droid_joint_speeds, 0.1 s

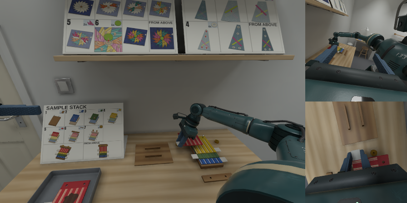R joints 35 79 -39 89 99 -75 -58, 438 -451 81, 17 32 -93, 88 -48 -1, 25. L joints 57 23 -18 96 -52 88 -37, 397 61 414, -39 -92 -7, -92 39 3, 110. Torso joints 412. Base. Camera 106 -52 536, 76 -51 -39, -56 -83 0

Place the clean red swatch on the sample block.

[-0.23, 0.30, 0.01, -0.26, 0.38, 0.09, -0.52, 0.85, 0.00, 0.00, 0.00, -0.01, 0.00, 0.00, 0.00, 0.00, 0.000, 0.000, 0.000, 0.00]
